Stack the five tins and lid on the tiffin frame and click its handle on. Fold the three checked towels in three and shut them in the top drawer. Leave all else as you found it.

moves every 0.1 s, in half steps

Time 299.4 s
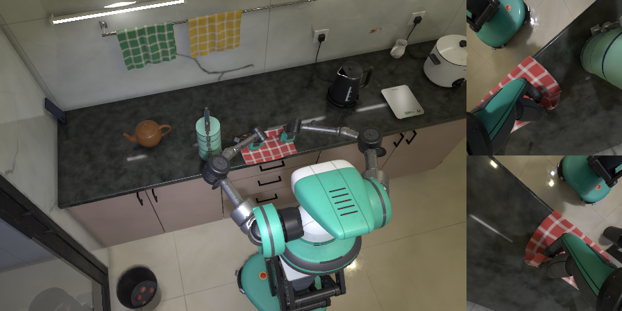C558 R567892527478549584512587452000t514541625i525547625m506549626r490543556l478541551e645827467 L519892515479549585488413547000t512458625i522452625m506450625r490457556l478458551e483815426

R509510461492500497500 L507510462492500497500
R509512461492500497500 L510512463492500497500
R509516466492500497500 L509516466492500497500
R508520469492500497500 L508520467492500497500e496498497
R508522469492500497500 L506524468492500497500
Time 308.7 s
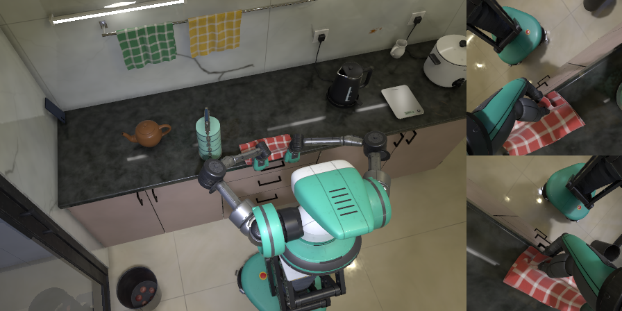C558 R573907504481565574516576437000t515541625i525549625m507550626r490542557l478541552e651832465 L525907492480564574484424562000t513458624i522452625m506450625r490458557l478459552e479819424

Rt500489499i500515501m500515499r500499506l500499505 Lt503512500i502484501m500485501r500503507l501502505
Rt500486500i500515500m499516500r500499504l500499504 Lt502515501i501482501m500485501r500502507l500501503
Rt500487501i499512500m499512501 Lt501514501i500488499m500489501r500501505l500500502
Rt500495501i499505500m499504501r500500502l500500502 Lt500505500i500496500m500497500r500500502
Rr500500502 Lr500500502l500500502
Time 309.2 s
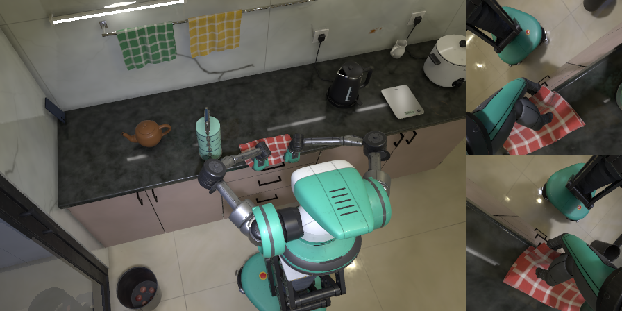C558 R573907504481565574516576437024t515528624i524566625m506566626r490541563l478540557e651832465 L525907492480565574484424562024t515472624i524434625m506434625r490460565l478461557e479819424

Ri500499500m500499500l501500502 Li500501500
Rr500500502 Lm500501500l500500502
hold
Rr500499501l500499501 Ll501500501
Rr500499501
R502500499t500498500i500503500m500502500 Lt500503500i500497500m500497500
R502500495t500493500i500508500m500508500 L502500495t500507500i500492500m500492500
R503500489t500493500m500507500 L502500487t500507500
R506500481 L503500480e495494496
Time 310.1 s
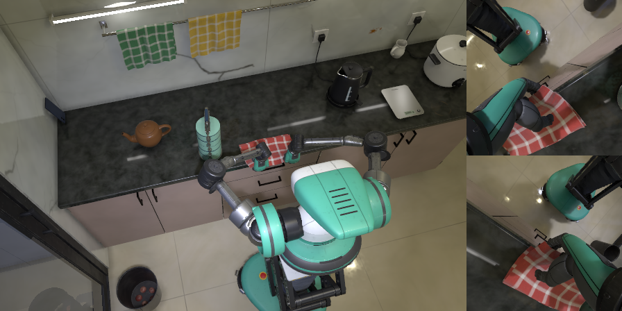C558 R573907503481565574516576437035t515522625i524572625m506572625r490540566l478539560e652832465 L525907491480565574484424562035t515478624i524428625m506428625r490460566l479461559e479819423

R507500474 L505500475e495488494
R509500466502500499500 L508500469502502499500
R511500460 L511500460
R510496459502500499500 L511496456502500499500
R508490460 L510490459503500501500
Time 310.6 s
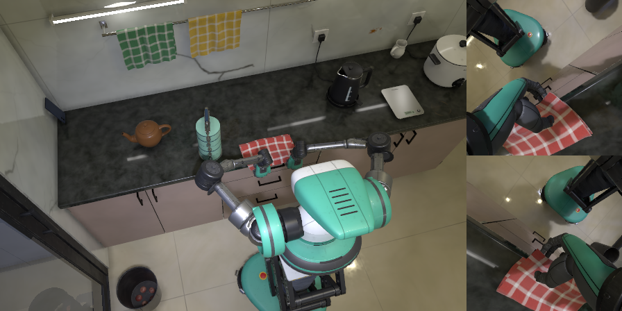C558 R576907494481564575516577438038t515521625i524573625m506573625r490540566l478539560e656832464 L528906482481564575484423562038t515480624i524427625m506427625r490460566l479461559e476817421

R508486464503500501500 L508486464503500501500
R508486469 L507486469503500501500
R507488474503500501500e508490498 L507488474503500501500
R505490479 L507492478
R503494485502502499500 L503494485
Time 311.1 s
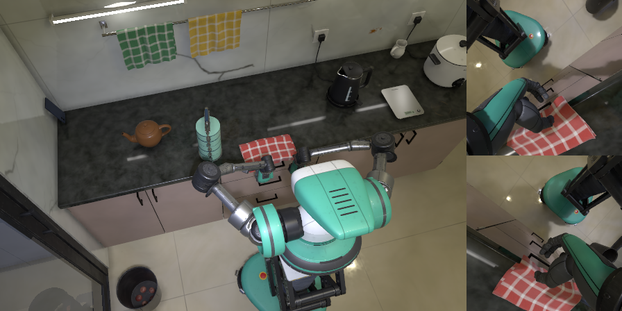C558 R577903486480562576516579440038t515521625i524573625m506573625r490540566l478539560e659830463 L530903474481562576484421560038t515480624i524427625m506427625r490460566l479461559e474815418

R503496492 L503494492
R502498495500500500500
hold
R500498500 L500500500
hold
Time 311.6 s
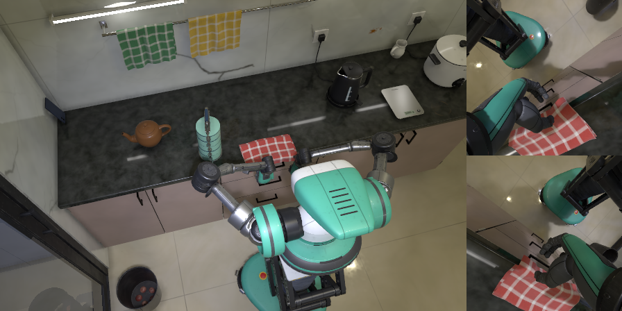C558 R578903485481562576516579440038t515521625i524573625m506573625r490540566l478539560e659830463 L530903473481562576484421560038t515480624i524427625m506427625r490460566l479461559e474815418

hold
hold
hold
hold
R501492502504500500500 L500490500505502502500
R502480504508500503500 L501480502510504502500
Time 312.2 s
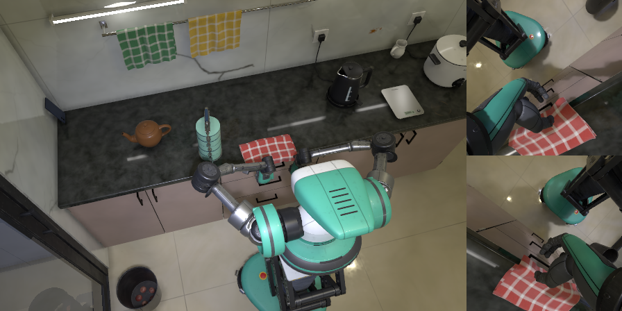C558 R578902485481561577516579441038t515521625i524573625m506573625r490540566l478539560e659830463 L530902473481561577485421559038t515480624i524427625m506427625r490460566l479461559e474814418

R505466504513500504500 L505468504514504502500
R505454504518502504500 L507456505517506502500e498476492
R507440510525504505500 L507442510522510504500
R506430512531502507500 L506432512530512505500
R507424514532502506500 L508428511531512504500
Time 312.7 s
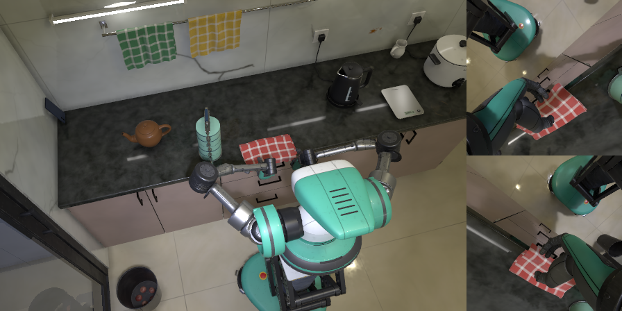C558 R579888488479544587511590457038t515521625i524573625m506573625r490540566l478539560e663825461 L532889476486545588491411544038t515480624i524427625m506427625r490460566l479461559e472809414

R507418517533504508500 L509422513532512506500
R507416521533504508500 L507420519532512506500
R505416527533502508500 L506418524533512503500
R503416532531502507500 L502414530532512501500
R501418536528502506500e506470495 L501414536530512502500e492478475
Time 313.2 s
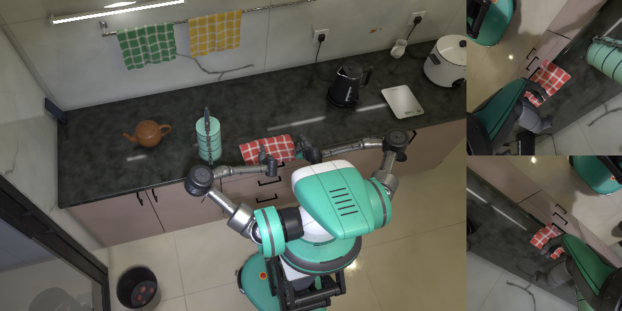C558 R581864495479515597503599485038t515521625i524573625m506573625r490540566l478539560e667819459 L534866482495516599498401516038t515480624i524427625m506427625r490460566l479461559e468803408

R496420540527502504500 L499416541528510501500e492476477
R496420545524502503500 L496420545525510500500
R495420550522502504500 L496420549524510499500
R495424550522502504500 L495420550522508500500
R495422550522502504500 L493420551522508500500
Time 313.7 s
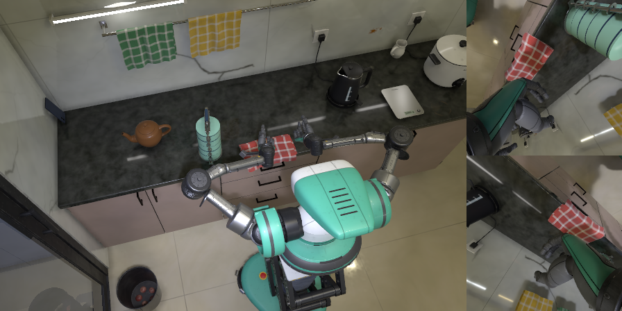C558 R580842507481493598499600507038t515521625i524573625m506573625r490540566l478539560e668813458 L533843494504494600499400494038t515480624i524427625m506427625r490460566l479461559e467799403

R495424550521502505500 L495420552521508498500
R493422551521500505500 L495422552521508498500
R493424551522500502500 L495422552524508499500e504488498
R495422550522502502500 L495422550524510499500
R494424548521502505500 L495422550521510498500
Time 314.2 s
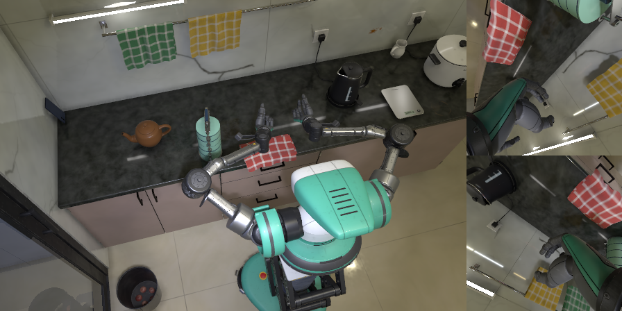C558 R578821521483473595496596526038t515521625i524573625m506573625r490540566l478539560e665808459 L532821509511473596496404473038t515480624i524427625m506427625r490460566l479461559e467797402

R494430544520500503500e491482500 L493428547520508499500
R496440540517500502500e491482500 L496438540517506498500
R496452531513500502500 L496450531513504500500
R497460524511500503500 L497458524511504499500
R499474516508500503500 L498474517508504498500
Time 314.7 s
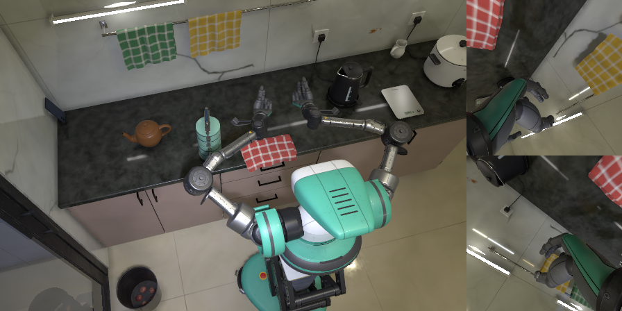C558 R576806531485460590493592539038t515521625i524573625m506573625r490540566l478539560e663805459 L531805519516460590493409460038t515480624i524427625m506427625r490460566l479461559e469795404

R498482510505500502500 L499482512504502500500
R498490505 L500492504503500501500
hold
hold
hold
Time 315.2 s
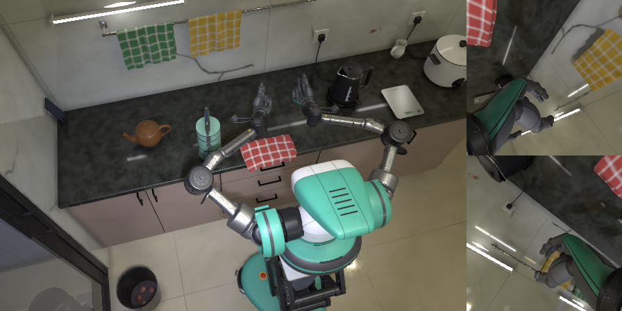C558 R576803533485458589493591542038t515521625i524573625m506573625r490540566l478539560e662805459 L531803520516457589493410458038t515480624i524427625m506427625r490460566l479461559e469795404

B501501500
B506505500
L498500501 B512510500
B519515500
B525520500
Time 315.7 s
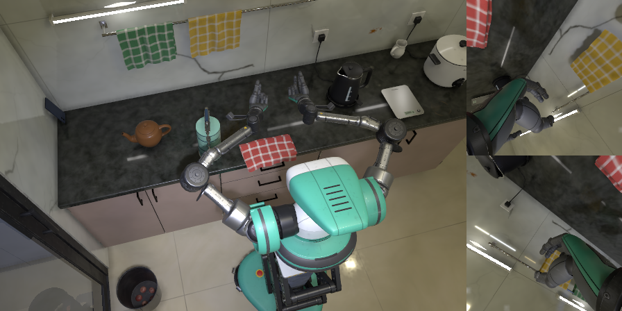C558 R571803537485458589492591542038t515521625i524573625m506573625r490540566l478539560e657805463 L525803524516457589493410458038t515480624i524427625m506427625r490460566l479461559e464795408

B530524500
B533526500
B536528500
B537530500
R500500500 B537530500
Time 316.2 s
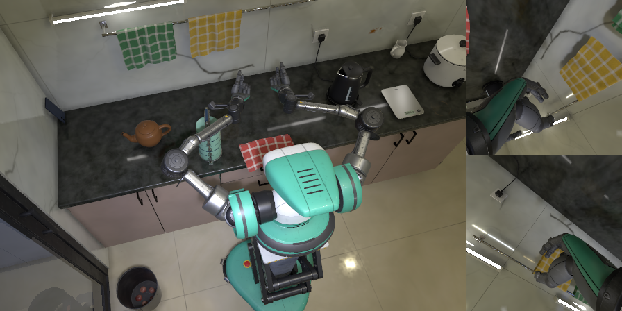C558 R551803552485458589492591542038t515521625i524573625m506573625r490540566l478539560e639805477 L506803539516457589493410458038t515480624i524427625m506427625r490460566l479461559e446795422

B536529500
B534527501
B531524501
B526520500
B520516500
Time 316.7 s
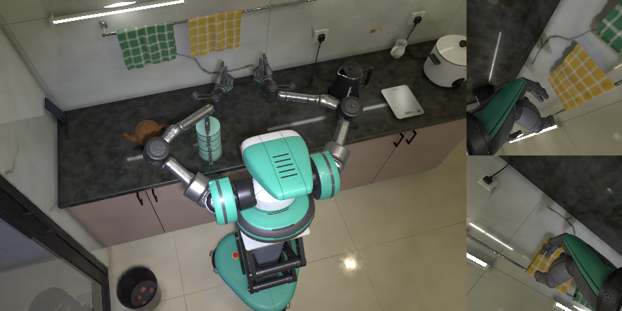C558 R534803565485458589493591541038t515521625i524573625m506573625r490540566l478539560e621805490 L488804552516458589493409458038t515480624i524427625m506427625r490460566l479461559e428795435

B513511500
B507505500
hold
B501501500
hold
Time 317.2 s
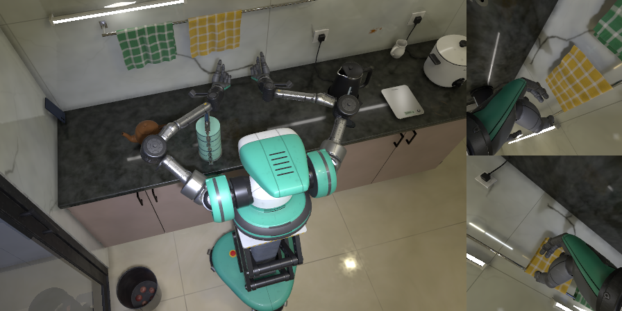C558 R532803566485458589492591542038t515521625i524573625m506573625r490540566l478539560e617805493 L486803554516457589493410458038t515480624i524427625m506427625r490460566l479461559e425795438

B502502500
B503503500
B505504500
B505504500
B505504500
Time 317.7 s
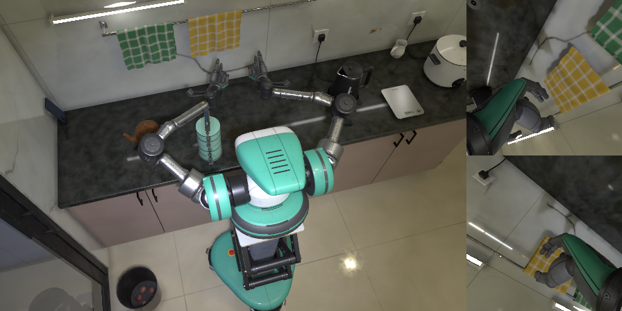C558 R529803568485458589493591542038t515521625i524573625m506573625r490540566l478539560e615805494 L483803556516457589493410458038t515480624i524427625m506427625r490460566l479461559e422795439

B506504500
B507505500
B507506500
B507506500
B508506500
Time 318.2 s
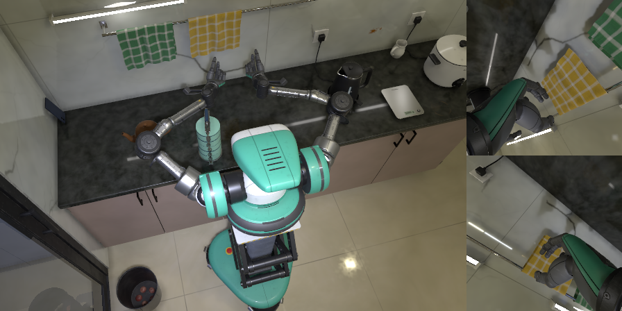C558 R525803571485458589493591542038t515521625i524573625m506573625r490540566l478539560e612805497 L480803558516457589493410458038t515480624i524427625m506427625r490460566l479461559e419795442

B508507500
B508507500
B509507500
B509507500
B508507500
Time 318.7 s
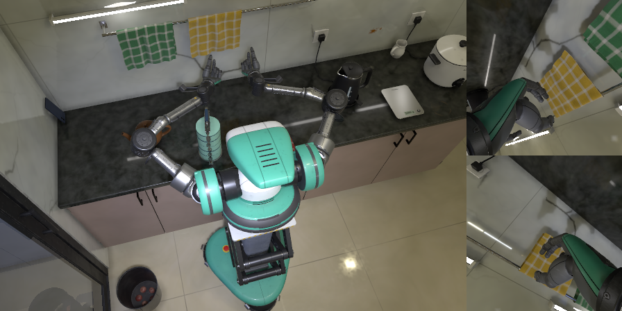C558 R521803574485458589493591542038t515521625i524573625m506573625r490540566l478539560e607805500 L475803562516457589493410458038t515480624i524427625m506427625r490460566l479461559e414795445

B508506500
B508506500
B508506500
B508506500
B507506500
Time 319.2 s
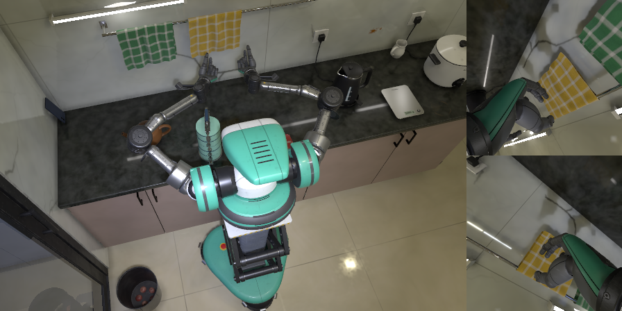C558 R517803577485458589492591542038t515521625i524573625m506573625r490540566l478539560e603805504 L471803565516457589493410458038t515480624i524427625m506427625r490460566l479461559e410795449

B506505500
B506505500
B506504500
B505504500
B504503500
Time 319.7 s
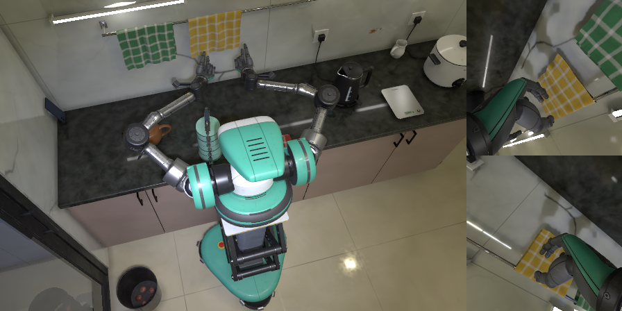C558 R514803580485458589492591542038t515521625i524573625m506573625r490540566l478539560e600805506 L468803567516457589493410458038t515480624i524427625m506427625r490460566l479461559e407795451

hold
B502501500
B502502500
hold
hold
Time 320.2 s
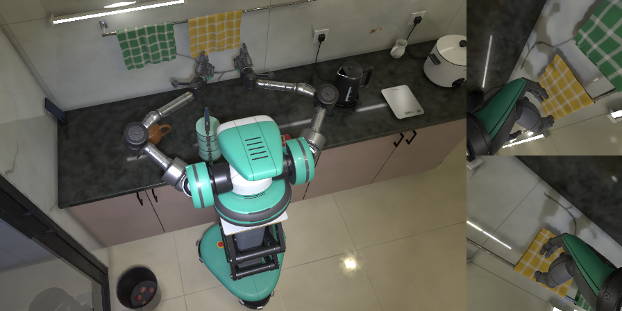C558 R513803580485458589493591542038t515521625i524573625m506573625r490540566l478539560e599805507 L467803568516457589493410458038t515480624i524427625m506427625r490460566l479461559e406795452

hold
B502501500
B503502500
B503503500
B503503500
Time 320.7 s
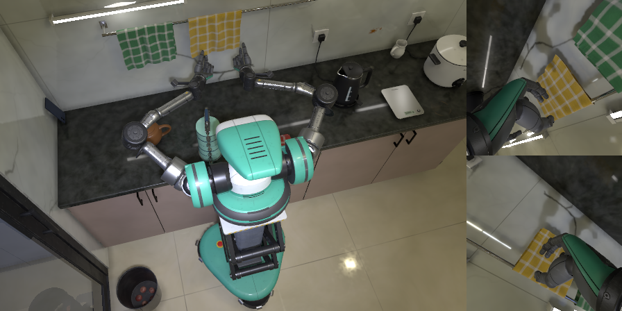C558 R512803581485458589492591542038t515521625i524573625m506573625r490540566l478539560e598805508 L466803569516457589493410458038t515480624i524427625m506427625r490460566l479461559e405795453

B504503500
B504503500
B504503500
B504503500
B503503500
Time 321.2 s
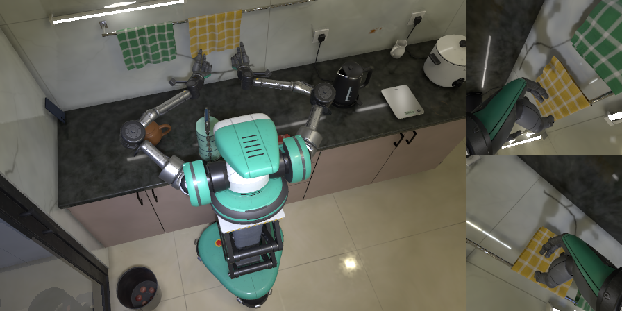C558 R510803583485458589492591542038t515521625i524573625m506573625r490540566l478539560e596805509 L464803570516457589493410458038t515480624i524427625m506427625r490460566l479461559e403795454

B503502500
B503502500
hold
B498498500
B493494501
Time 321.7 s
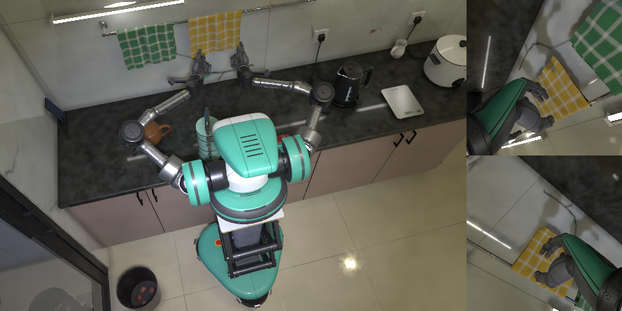C558 R509803583485458589493591542038t515521625i524573625m506573625r490540566l478539560e595805510 L463803571516457589493410458038t515480624i524427625m506427625r490460566l479461559e402795455

B492493500
hold
hold
hold
hold
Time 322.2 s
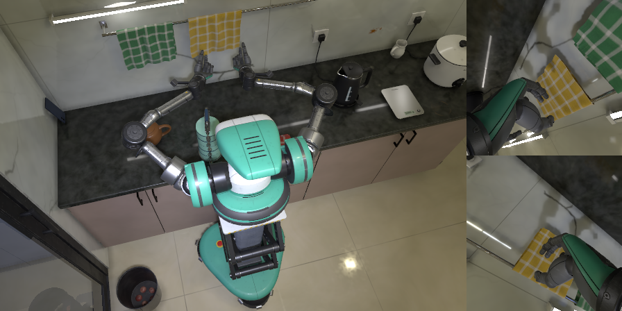C558 R511803582485458589493591541038t515521625i524573625m506573625r490540566l478539560e597805508 L465803569516457589493410458038t515480624i524427625m506427625r490460566l479461559e404795453

hold
hold
hold
hold
hold
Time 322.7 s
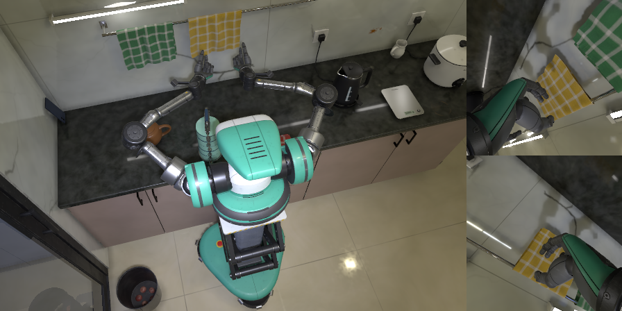C558 R512803581485458589492591542038t515521625i524573625m506573625r490540566l478539560e597805508 L466803569516457589493410458038t515480624i524427625m506427625r490460566l479461559e404795453

hold
hold
hold
hold
hold
hold
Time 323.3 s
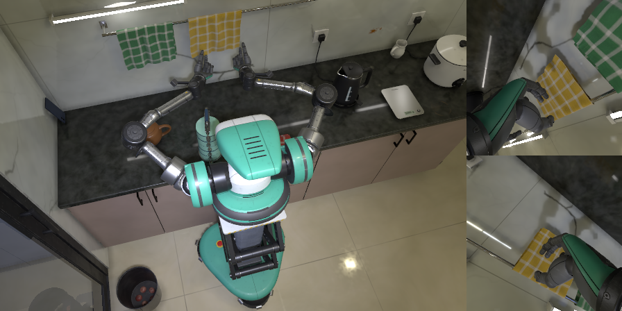C558 R512803581485458589493591542038t515521625i524573625m506573625r490540566l478539560e597805508 L466803569516457589493410458038t515480624i524427625m506427625r490460566l479461559e404795453

B499499500
B497497500
B495496500
hold
R502498499 L502498499 B501501500
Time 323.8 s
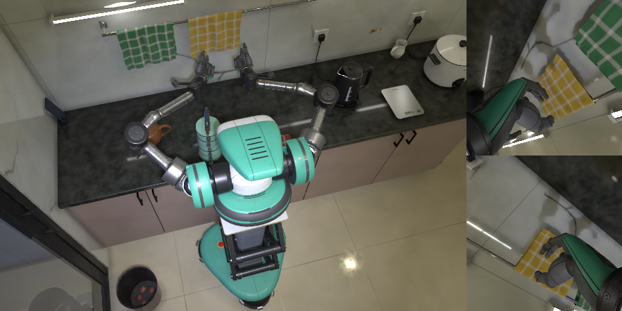C558 R513803580485458589492591542038t515521625i524573625m506573625r490540566l478539560e599805507 L468803568517457589493410458038t515480624i524427625m506427625r490460566l479461559e406795452

R493504508 L493504508
R486512521502500499500 L486512521
R488516529504500500500 L488516529502500499500
R493516531508500503500 L494514532504500500500
R490522541510500502500 L488520542506500499500
